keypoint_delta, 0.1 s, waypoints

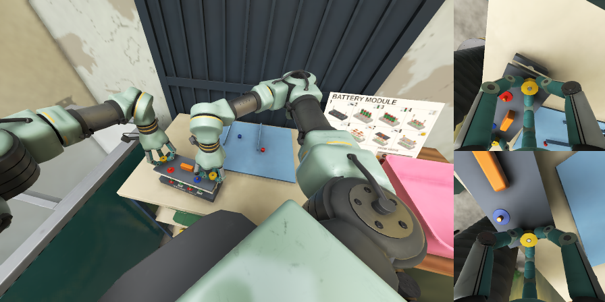R -49 460 307, 0 100 -1, 96 0 27, 23, tips 0 -20 145, 17 8 145, -17 11 145. L -250 460 384, 0 100 0, -60 0 80, 24, tips 0 21 146, 17 -9 146, -16 -11 145. Base. Head -37 47. Camera 1393, 0 73 68, 100 0 0

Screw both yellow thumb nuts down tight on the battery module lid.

R499499499516500528482500475t500518491i475487484m524484484 L502499501532500494469500507t500484493i483510490m515509492 B500500500 E501500
